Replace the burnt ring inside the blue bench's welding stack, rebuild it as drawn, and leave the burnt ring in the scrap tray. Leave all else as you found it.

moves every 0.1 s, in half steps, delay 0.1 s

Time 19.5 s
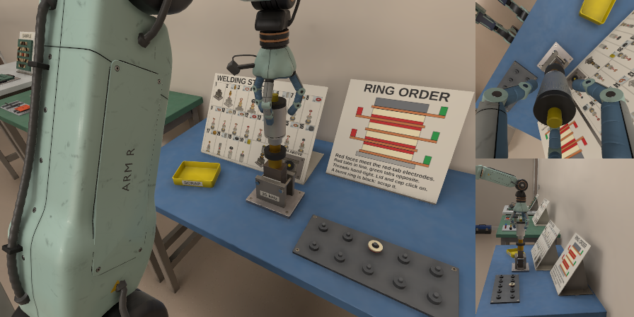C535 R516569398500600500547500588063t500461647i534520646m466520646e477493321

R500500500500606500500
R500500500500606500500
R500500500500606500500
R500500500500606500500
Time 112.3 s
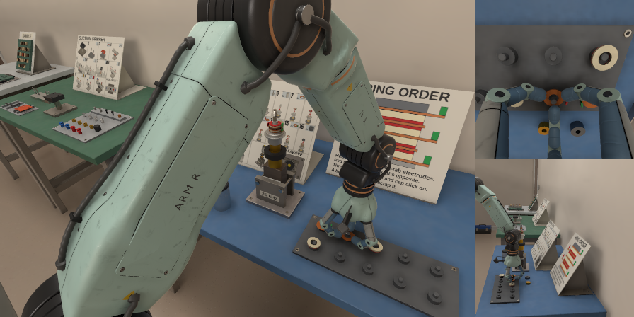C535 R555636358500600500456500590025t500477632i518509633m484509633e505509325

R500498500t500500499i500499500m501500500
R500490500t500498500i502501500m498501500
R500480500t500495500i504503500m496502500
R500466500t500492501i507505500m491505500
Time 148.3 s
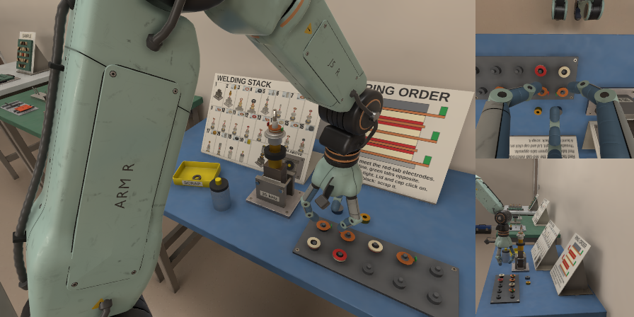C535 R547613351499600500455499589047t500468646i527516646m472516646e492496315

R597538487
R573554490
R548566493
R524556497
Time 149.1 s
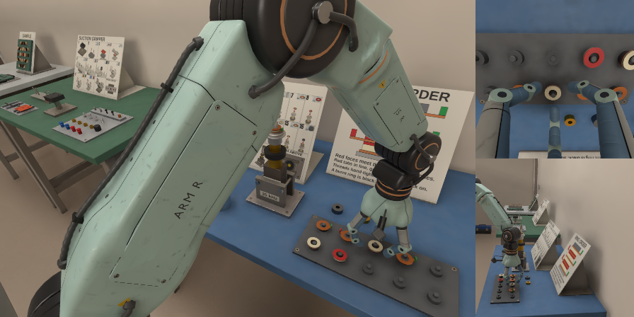C535 R566630348500600500455500589047t500468646i527516646m472516646e509509320

hold
hold
R504514500t500505500i495497500m504498500
R508526502t500511500i490494500m510495500
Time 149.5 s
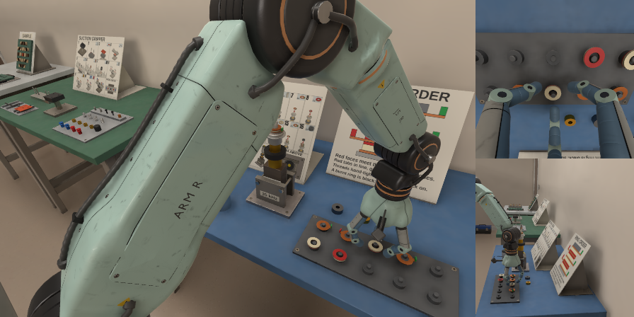C535 R566630348500600500455500589047t500468646i527516646m472516646e509509319

R508518502t500511500m510495500
R502506500t500502499i497498499m503498499
Rt500504499i494497498m505496498
Rt500502499i496498498m503498499
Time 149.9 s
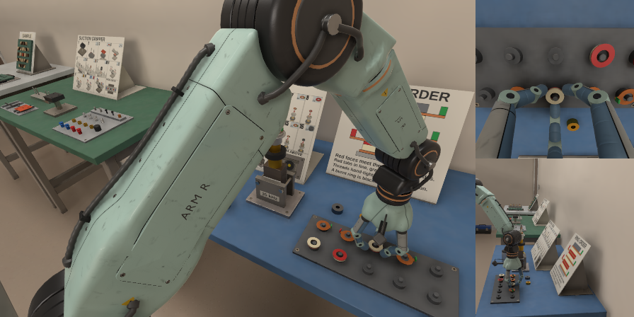C535 R568634349500600500455500589029t500477646i520511646m481511646e511511320

hold
hold
R500498500
R500494500
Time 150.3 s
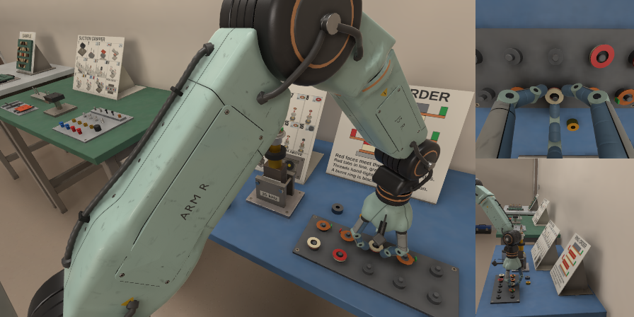C535 R568634349500600500455500590027t500478646i518511646m481511646e511511320

R500484500
R500470500
R496444504
R489420511
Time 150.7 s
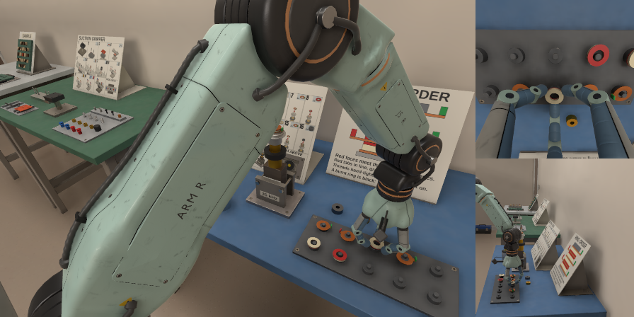C535 R567628349500600500455500590027t500478646i518511646m481511646e507507319

R477410521
R468404528t500503499i497498499m504498498
R466404532
R466402534i496497499
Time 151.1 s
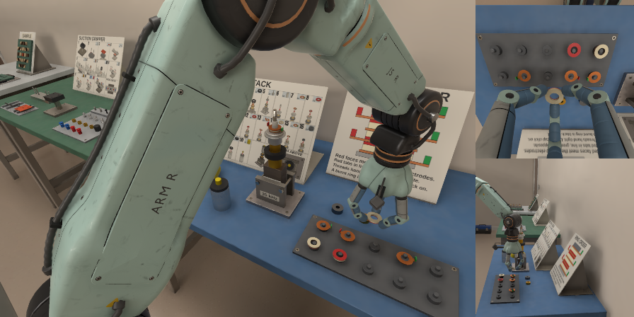C535 R563611353501600500455500590027t500478646i518510646m481511646e499500316

R464400536
R464402534
R464406534i496498498
R462406538
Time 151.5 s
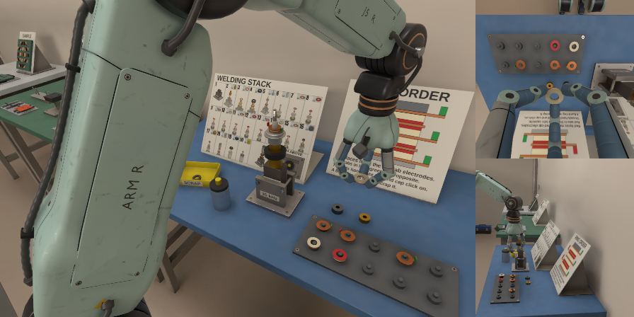C535 R555589360501600500455500590027t500478646i518510646m482511646e489494313

R458412542
R449418549500500502500
R441432557
R435448565
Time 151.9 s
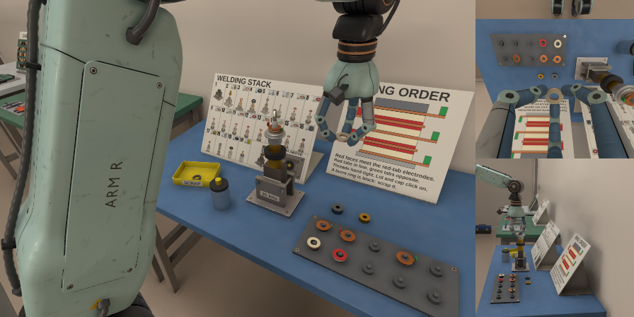C535 R545569370500600500456500590027t500478646i518510646m482511646e482491312

R428462570
R426474572
R426482572
R426490570
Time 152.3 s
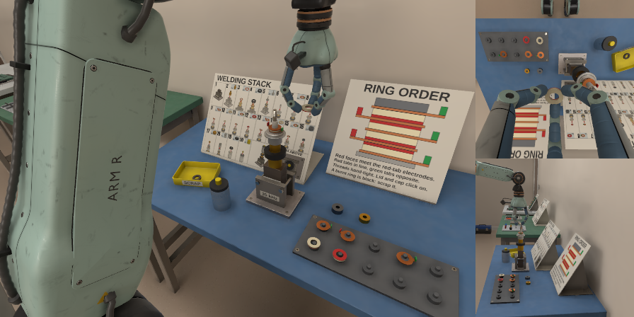C535 R528559386500600500456501590027t500478646i518510646m482511646e478491316

R441508557
R460526540
R481532521
R492530508
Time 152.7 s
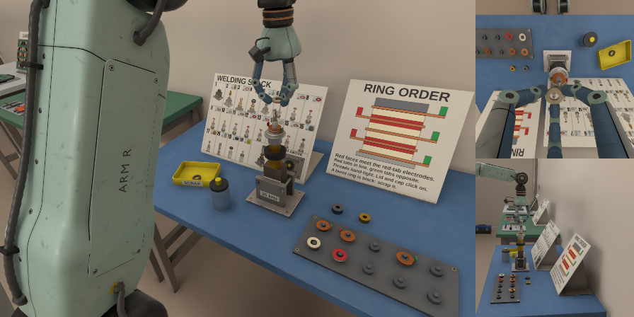C535 R517561397500600500456501590027t500478646i518510646m482511646e477493320

R498518500
hold
hold
R502500500
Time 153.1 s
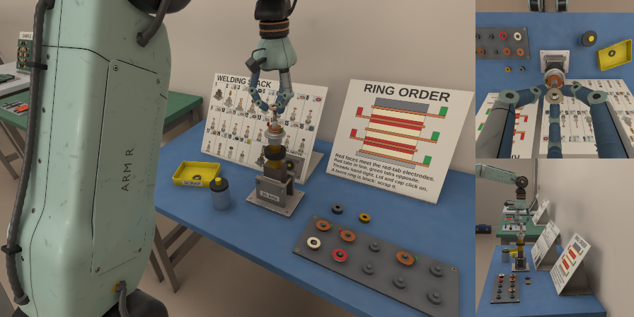C535 R515565398500600500456500590027t500478646i518510646m482511646e477493320

hold
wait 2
R498506500504500496500
R498516498510500493500
R496528496517500489500
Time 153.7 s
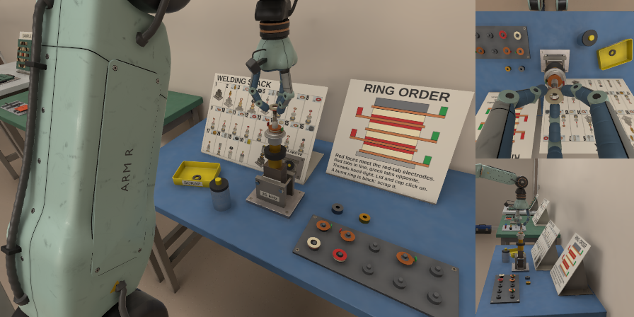C535 R516566398501600501455499590027t500478646i518510646m482511646e476493320

R496536496521500487500
R498528496515500491500
R498516498506500494500
R500510500
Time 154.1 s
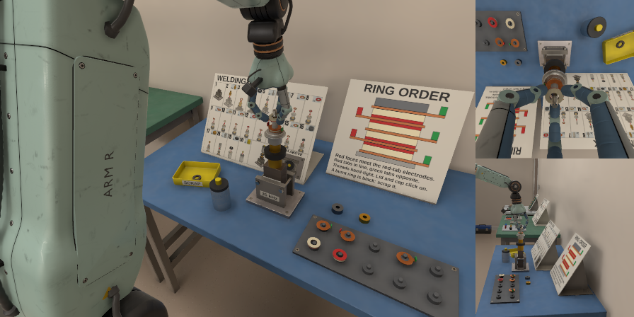C535 R515572397508599513455492589027t500478646i518510646m482511646e473489313

hold
R502500502
R502500504
R502502504494500506500
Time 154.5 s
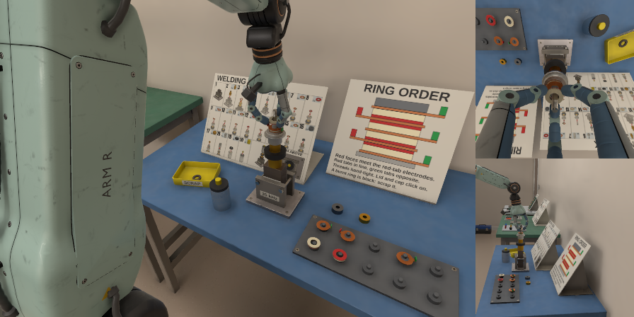C535 R515573398510599514455492589027t500478646i518510646m482511646e473489313

R502504502485500511500
R502508502481500513500t500504499i497497499m503497499
R502510502481500511500
R502514502490500507500
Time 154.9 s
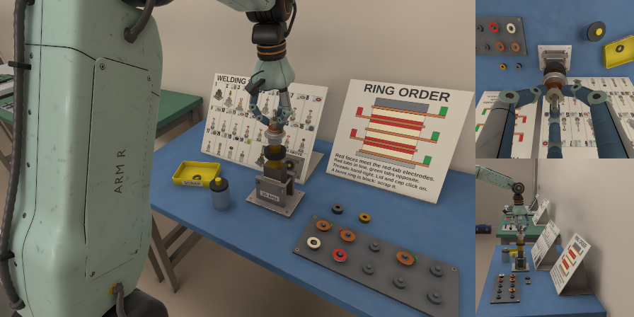C535 R516574398503600505455497589027t500478646i518510646m482511646e476492318

R500516500
R500510500
hold
R500500500
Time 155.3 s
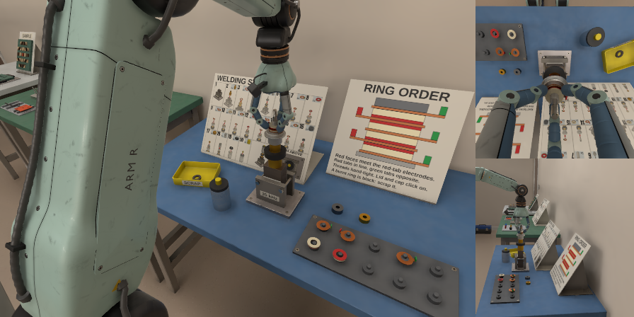C535 R516577398500600501455499590027t500478646i518510646m481510646e478494322

hold
hold
Rt500501500i499499500m501499500
Rt500488503i512507504m488507504
Rt500467507i526516506m471517506
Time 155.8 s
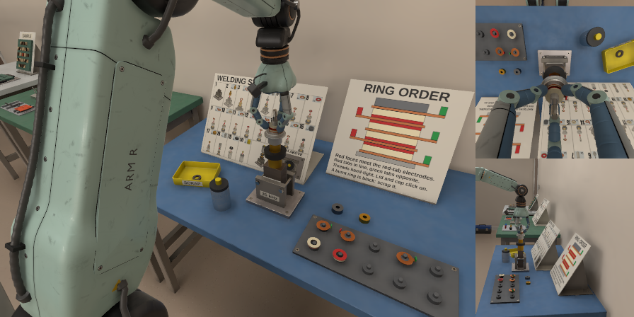C535 R516577398500600501455499590027t500478646i518510646m481510646e478494322

Rt500455504i544526502m457525502
Rt500457498i538523498m461523498
Rt500472494i529517494m473516494
Rt500484495
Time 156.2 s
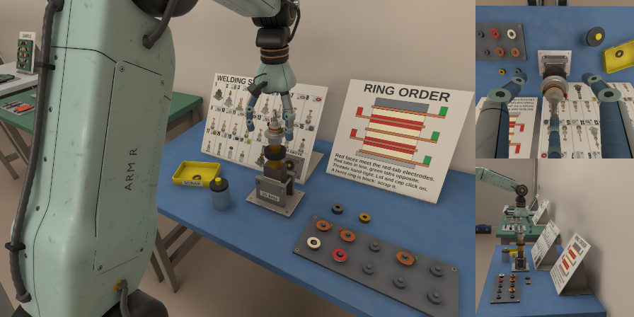C535 R516577398500600501455499590115t500434652i556533651m443533651e478494322

Rt500492497
Rt500496499
Rt500503500i497498500m504498500
R500490500t500517500i490494500m511494500
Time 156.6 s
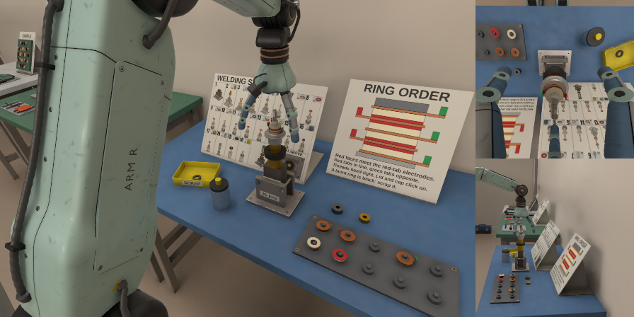C535 R516577398500600501455499590142t500418647i570541647m429540646e478494322

R500474500t500513500
R500452500t500509499i491495499m510495499
R502434498498500500500t500504499i491495499m510494499
R515440487t500504500i491494500m510494500
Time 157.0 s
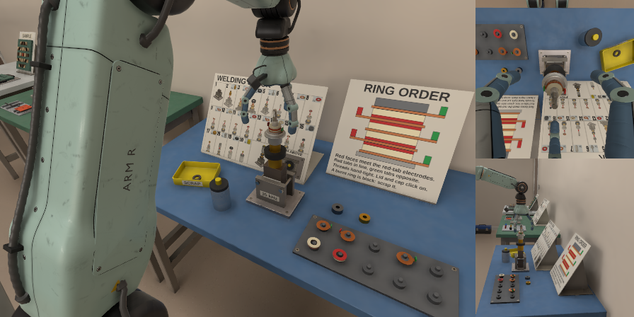C535 R516571398500600501455499590121t500432647i560535647m441534647e477493321

R529460473t500505500i490494500m511493500
R548482456t500507500i489494500m511493500
R565502441t500508500i490494500m511494500
R574514434t500508500i490494500m511494497
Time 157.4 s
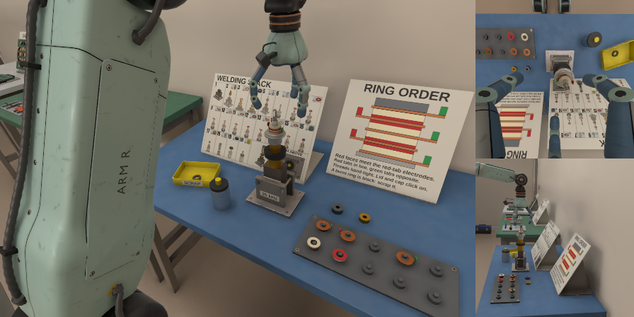C535 R522561392500600500455500590097t500439647i548528647m454526646e477492317

R576520432t500508500i490494495m511494493
R576528432t500508500i490494492m507496494
R572536434t500509500m504498494
R569546438t500512495i496498494m503498494
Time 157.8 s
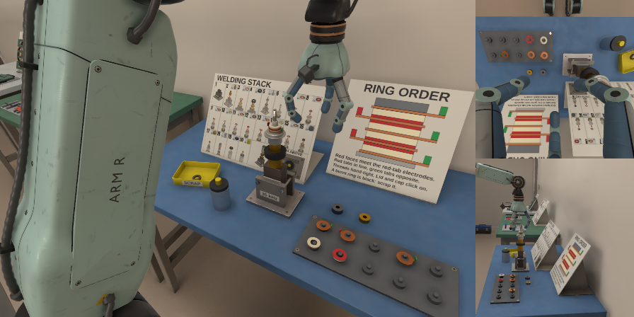C535 R541567375499600500455499589068t500450647i534519641m467519640e482491313

R565556441t500512491i497498495
R559566449t500510490i499499498m501500499
R555576453t500505499i495497497m504498498
R550580455t500498503i499500499m501500500
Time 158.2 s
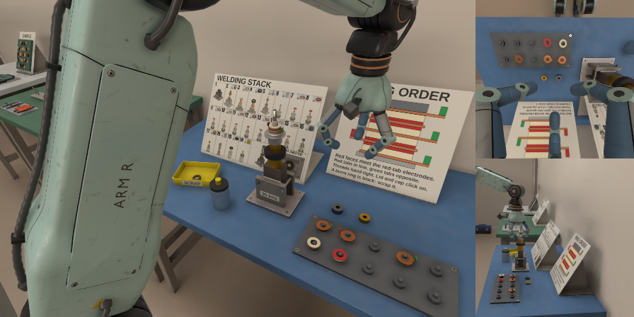C535 R555580363499600500455500590054t500464637i530517636m470517636e489494313

R548582454t500501499m500500499
R548582456t500502497i499500499m501499499
R548582456t500504497i496498498m504498498
R548582456t500501497i501500500m499500500
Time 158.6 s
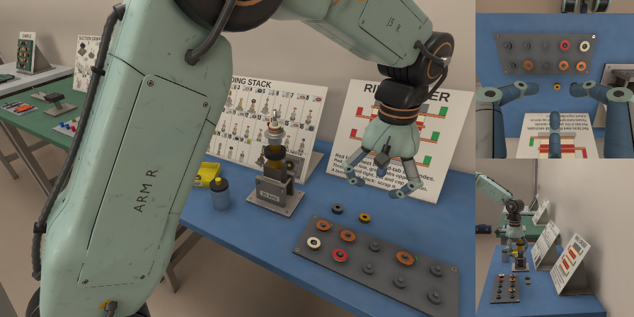C535 R565596354499600500455500589051t500465638i528517635m471517635e496498314

R548582456t500500498i502501501m498501501
R544582460
R540586464
R531582474
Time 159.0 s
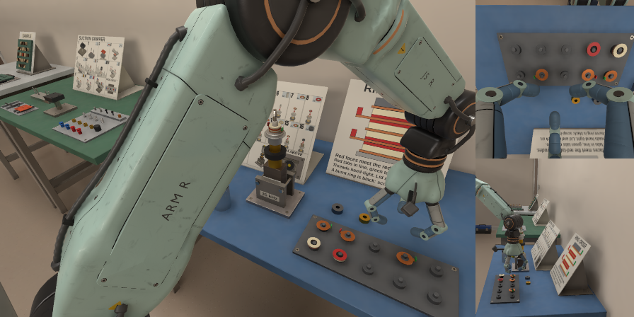C535 R575615345499600500455500589051t500466635i529517635m471517635e508506315

R519578483
R508558492
R502538496
R500518500
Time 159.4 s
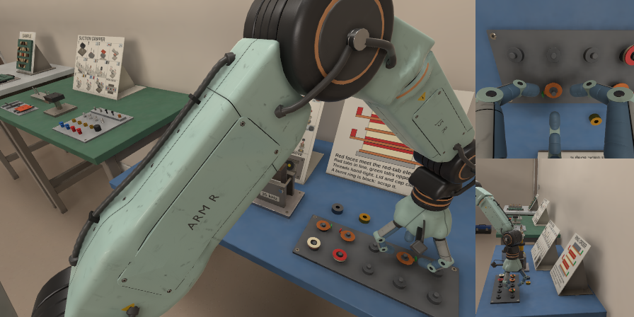C535 R580632341500600500455500590052t500466635i529517635m471517635e517515317

R500506500
hold
hold
hold
R500510498t500511498i491495498m509495498
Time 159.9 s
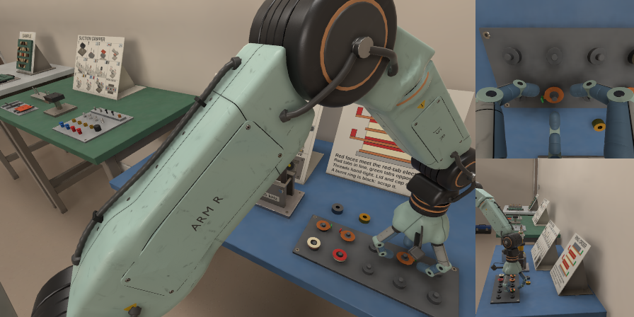C535 R580634341500600500455500590052t500466635i529517635m471517635e517515317

R500518498t500513498i490494498m510494498
R502514498t500510498
Rt500506499i494497499m506497499
Rt500505499i495497499m505497499
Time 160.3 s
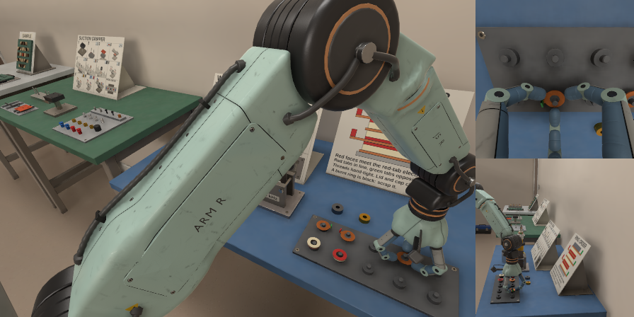C535 R580636340500600500455500590031t500477633i521512633m479512633e518516317

R498500500t500504498i498499498m502499498
Ri498499498m502499498
hold
hold
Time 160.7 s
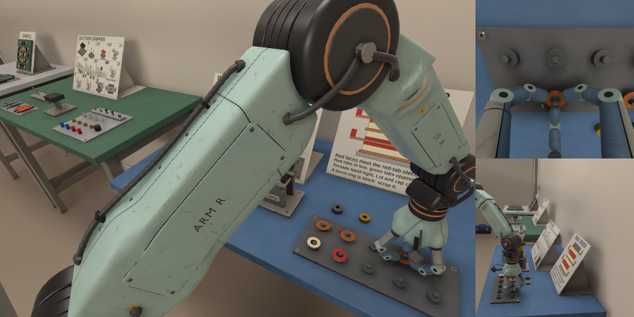C535 R580636340500600500455500590025t500481632i518511632m482511632e518516317

R500498500
hold
R500494500
R500484500
R500472502
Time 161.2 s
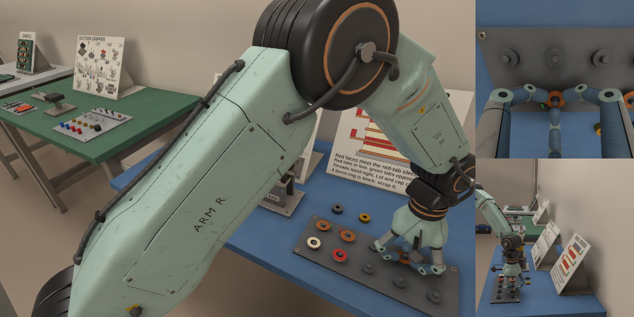C535 R580636340500600500455500590025t500481632i518511632m482511632e518516317

R494448508
R485428513500502500500
R471418525500504500500
R460416536500504502500
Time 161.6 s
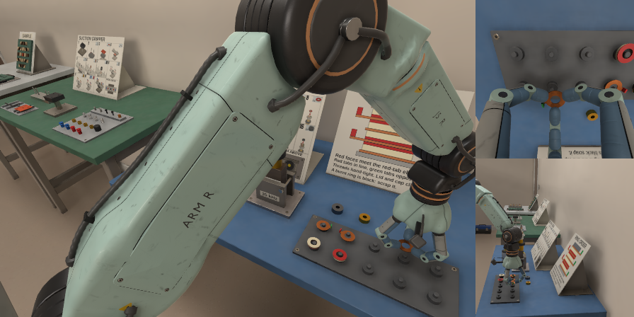C535 R578622342501600500456500590025t500481632i518511632m482511632e510508316

R454414542500504502500
R454414544500504500500
R454418542500504500500
R452416544500504502500
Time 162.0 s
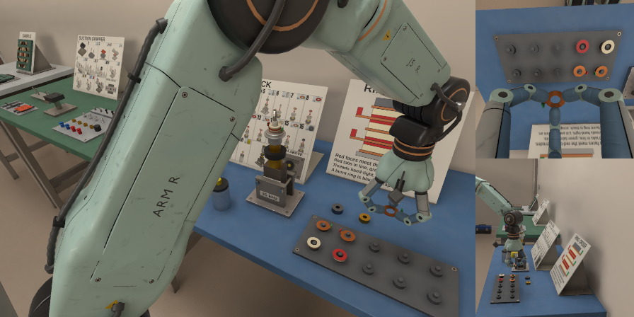C535 R568603352501600500459500591024t500481632i518511632m482511632e498499315

R454418542500504502500
R454416542500504502500
R454418544500504502500
R452420546500506502500
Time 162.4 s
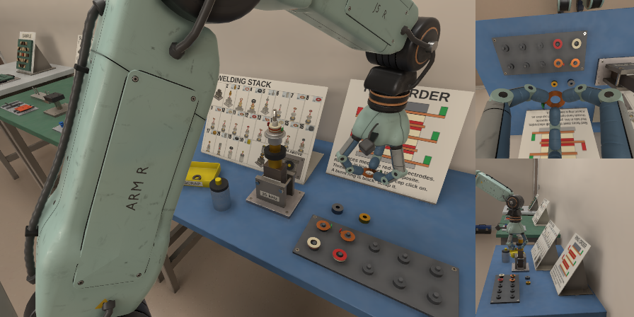C535 R557585361500600500462500593024t500481632i518511632m482511632e488494313

R445426551
R439434555502504500500t500501500
R435444561502504500500
R431456562500504502500
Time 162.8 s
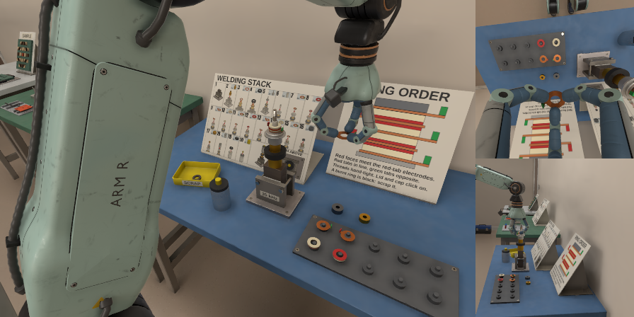C535 R546571371501600500465500594024t500481632i518510632m482511632e483492313

R426468566500504502500t500501500
R424476568
R426482568500504500500i498500500
R430490566m502499500
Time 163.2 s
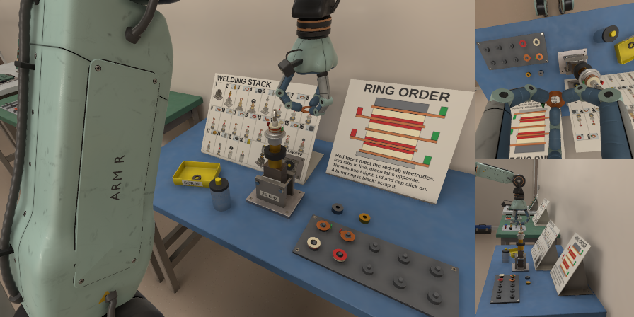C535 R528562387501600500468501595023t500482632i518510632m482510632e478491316

R441506555502502502500
R456520540502502502500t500501499i498499499
R477528521
R492526508
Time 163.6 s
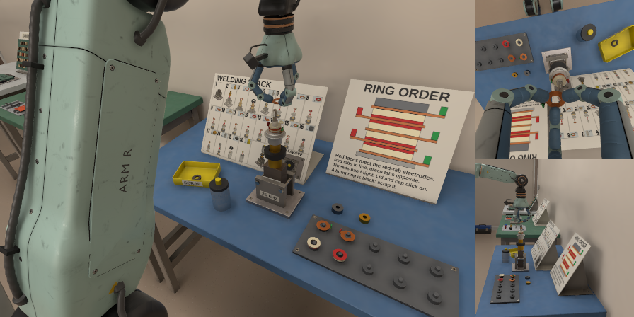C535 R517563397501600500470500595023t500482632i517511632m483510632e477493320

R498516502
hold
hold
hold
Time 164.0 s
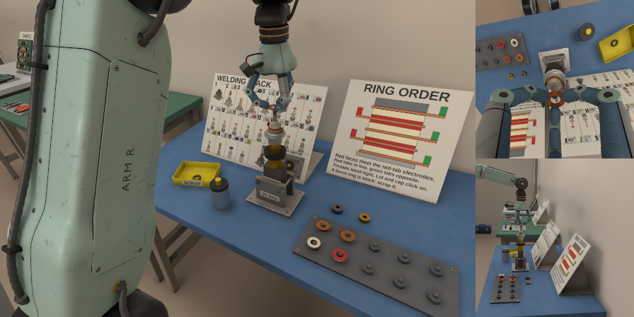C535 R515567398500600500470500595023t500482632i517511632m483510632e477493320

hold
R500508496504502496500
R500516494510504493500
R498528496515504487500
R498538498517502483500
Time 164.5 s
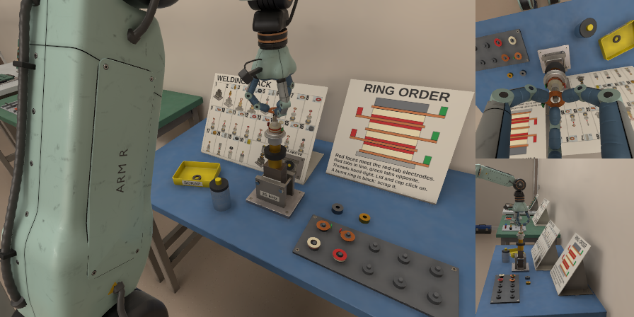C535 R516571397506600507472495596023t500482632i517511632m483510632e475491316

R498528498513502489500
R500516498506500494500
R500508500
R500504502
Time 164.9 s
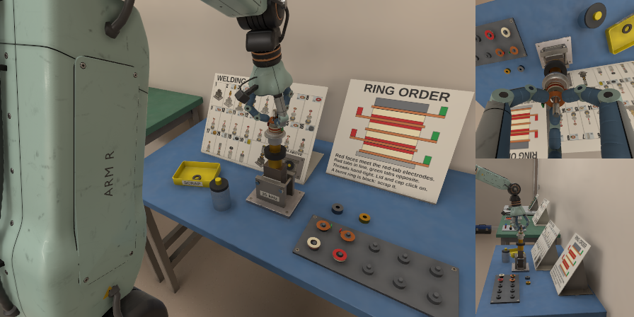C535 R516575397511599513472491596023t500482632i517511632m483510632e473489313

R502502502
R504502502
R502502502494500506500t500501500i499499499m502500498
R500504502487500513500
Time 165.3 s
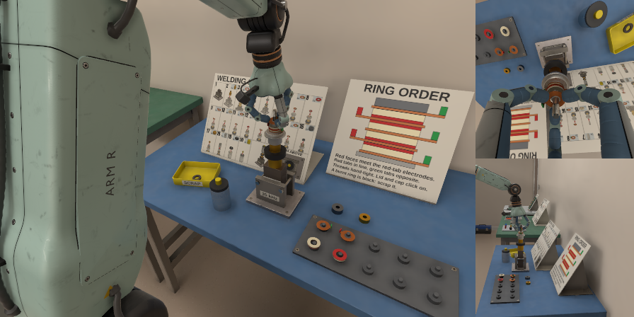C535 R516576398511599512472492596023t500482632i517510632m483510632e473489314

R502506502483500515500
R500508500483500515500
R500508500
R500504500498500504500
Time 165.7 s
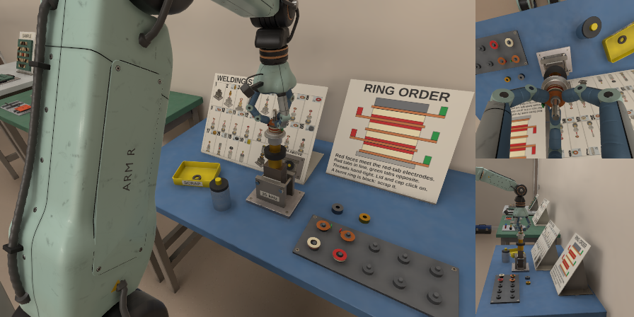C535 R516577398501600501473499596023t500482632i517510632m483511631e477493321

hold
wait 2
Ri499500500m501500500
Rt500499500i499500500m501500500
Rt500498500i502501500m498501500
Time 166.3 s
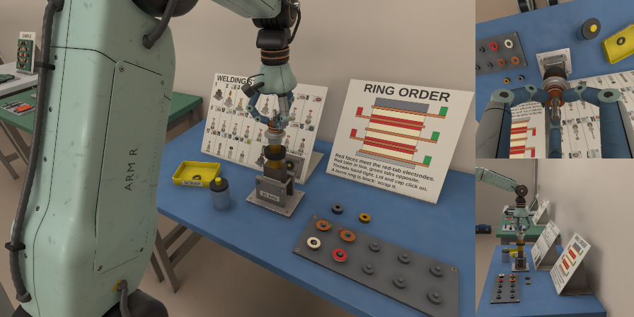C535 R516577398500600501473499596023t500482632i517510632m483511631e478494322

Rt500495500i504502500m496502500
Rt500488500i510506500m490506500
Rt500486503i511506503m486507505
Rm491505504
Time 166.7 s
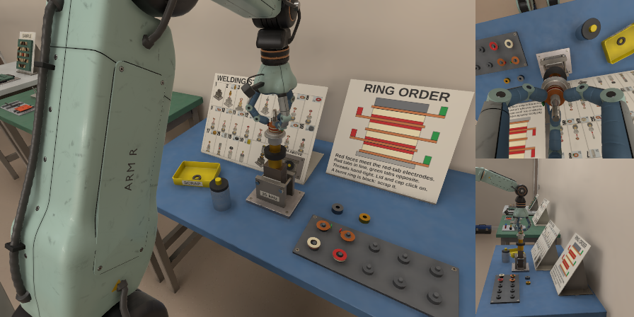C535 R516577398500600501473499596032t500477632i521513632m480513632e478494322

Rt500495502m496502502
hold
hold
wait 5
R500496500
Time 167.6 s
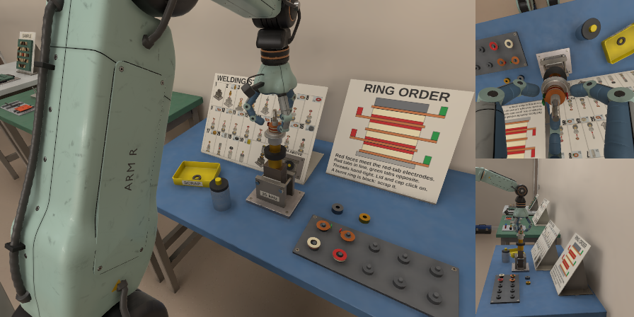C535 R516577398500600501473499596052t500466635i529517635m471517635e478494322

R500492500
R500492500
R500494500
hold
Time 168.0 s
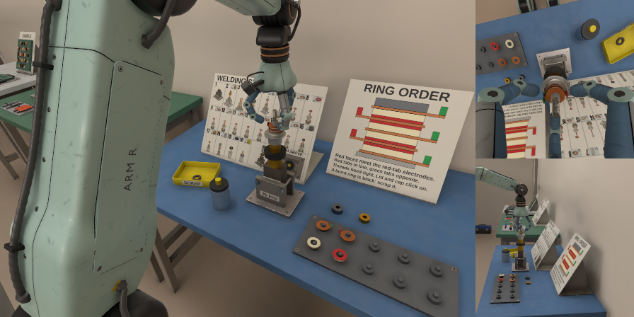C535 R516576397500600500473499596052t500466635i529517635m471517635e478494321

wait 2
Rt500498501i502501502m498501502
Rt500487509i511506509m489506509
Rt500473512i526515513m474515513
Rt500461510i535520510m464520510
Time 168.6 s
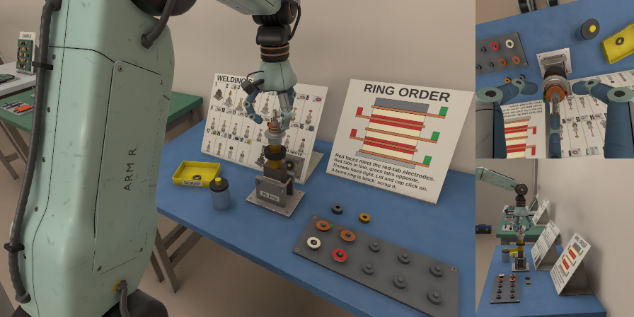C535 R516576397500600501473499596067t500459641i536521641m465521641e478494321

Rt500469504i530517503m469517503
Rt500478499
hold
hold
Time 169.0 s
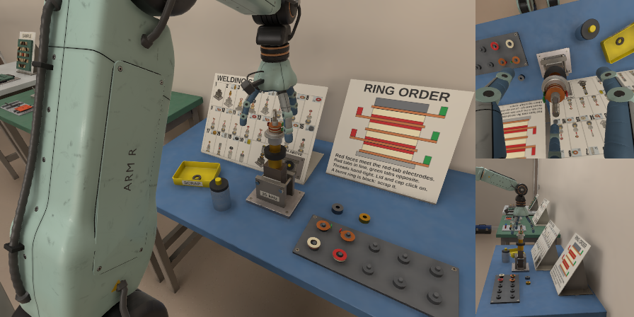C535 R516576397500600501473499596142t500421647i570540647m430540647e478494321

Rm499501500
R500498500t500506501i496497500m505498500
R500486500t500514500i490494500m510494500
R500472500t500512500m510494500
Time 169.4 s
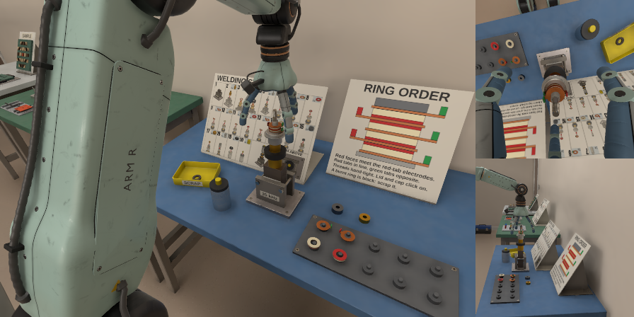C535 R516575397500600500473499596141t500421647i568539647m432539647e477494321

R500448500t500509499i491495499m509495499
R500430498t500505499i491495499m509495499
R507434486t500505500i491495500m509495500
R516448471498498500500t500505500i490494500m510494500
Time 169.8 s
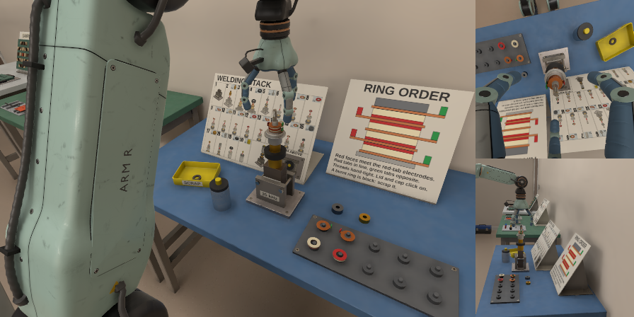C535 R516562396500600501473499596110t500435647i554531647m446531646e476492319

R529474447498496500500t500507500i489494500m511494500
R540498428500494500500t500508500i490494500m510494500
R546512416500494500500t500508500i490494500m510494500
R549518412500492500500t500508500i490494500m510494500
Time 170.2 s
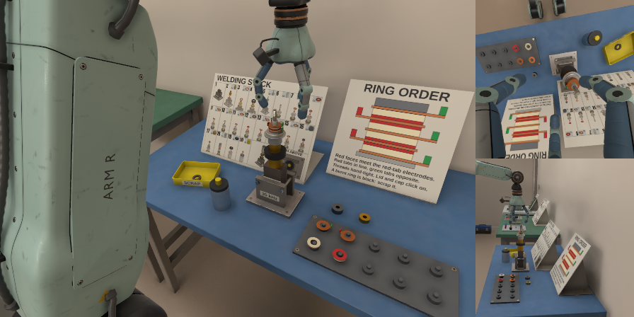C535 R525559382500600501469499595086t500444647i542524647m458524647e475489310

R549528412498492500500t500508500i489494500m510494500
R548540416498492500500t500508500i489494500m510494500
R542558426498494498500t500511500i495498500m504498500
R535572436498494498500t500512500i495497500m505498500
